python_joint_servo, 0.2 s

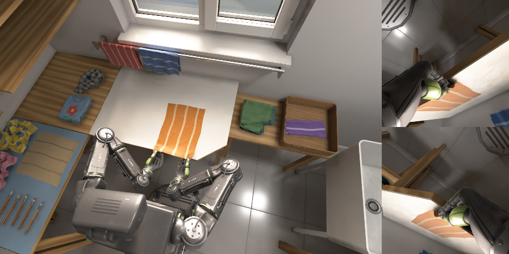R joints 72 22 -120 141 7 -111 -60, 357 -94 821, 100 1 -3, -3 0 -100, 0, tips 13 44 124, 22 47 124, 4 51 126, -13 47 122, -28 49 109. L joints 76 23 -123 143 10 -109 -56, 359 108 823, 100 0 -4, 4 0 100, 0, tips 10 -42 124, 17 -50 125, 2 -49 127, -13 -47 122, -28 -49 110. Torso joints 330. Base. Camera 142 -238 1887, 36 16 -92, 25 -97 -7
right.servo_j([1.249, 0.392, -2.094, 2.462, 0.120, -1.942, -1.046])
right.gripper.move(0.000)
right.move_thumb(0.013, 0.044, 0.124)
right.move_index(0.022, 0.047, 0.124)
right.move_middle(0.004, 0.051, 0.126)
right.move_ring(-0.013, 0.047, 0.122)
right.move_little(-0.028, 0.049, 0.109)
left.servo_j([1.333, 0.410, -2.149, 2.490, 0.177, -1.904, -0.977])
left.gripper.move(0.000)
left.move_thumb(0.010, -0.042, 0.124)
left.move_index(0.017, -0.050, 0.125)
left.move_middle(0.002, -0.049, 0.127)
left.move_ring(-0.013, -0.047, 0.122)
left.move_little(-0.028, -0.049, 0.110)
torso.move(0.330)
base.move(0.000, 0.000, 0.000)

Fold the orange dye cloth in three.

right.servo_j([1.251, 0.393, -2.092, 2.460, 0.121, -1.938, -1.047])
right.move_thumb(0.018, 0.070, 0.112)
right.move_index(0.019, 0.035, 0.119)
right.move_middle(0.005, 0.044, 0.122)
right.move_ring(-0.013, 0.048, 0.122)
left.servo_j([1.337, 0.414, -2.147, 2.487, 0.178, -1.896, -0.980])
left.move_thumb(0.019, -0.069, 0.111)
left.move_index(0.020, -0.035, 0.119)
left.move_middle(0.005, -0.040, 0.122)
left.move_ring(-0.013, -0.048, 0.122)
